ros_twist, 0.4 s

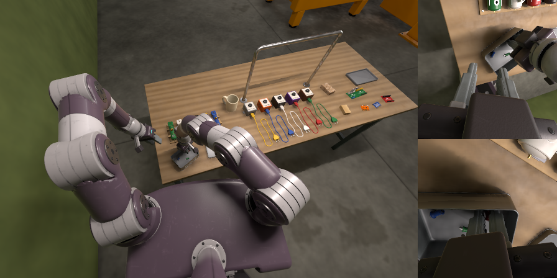R 447 70 20, -1 -1 -100, 75 -66 0, 11. L 433 210 195, 7 -31 -95, -11 -95 30, 32. Camera 8 -6 957, 47 -6 -88, -12 -99 0

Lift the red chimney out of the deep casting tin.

right_twist: {linear: {x: 0.004, y: 0.003, z: -0.007}, angular: {x: 0.00, y: 0.00, z: -0.43}}
right_gripper: {position: 0.000}
left_twist: {linear: {x: 0.000, y: 0.000, z: 0.000}, angular: {x: 0.00, y: 0.00, z: 0.00}}
left_gripper: {position: 0.032}
